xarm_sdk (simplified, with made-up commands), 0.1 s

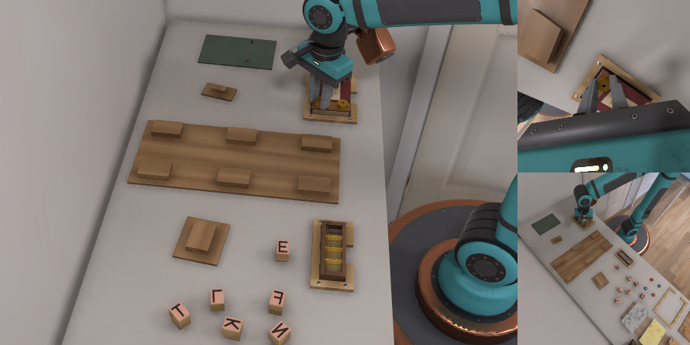R 351 -322 39, 0 0 -100, 43 -90 0, 21. Camera 795 606 906, -22 -64 -73, -95 30 2
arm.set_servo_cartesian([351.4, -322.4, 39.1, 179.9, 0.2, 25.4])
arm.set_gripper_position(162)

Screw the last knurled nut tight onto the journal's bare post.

arm.set_servo_cartesian([351.7, -324.2, 39.0, 180.0, 0.0, -9.5])
arm.set_gripper_position(0)
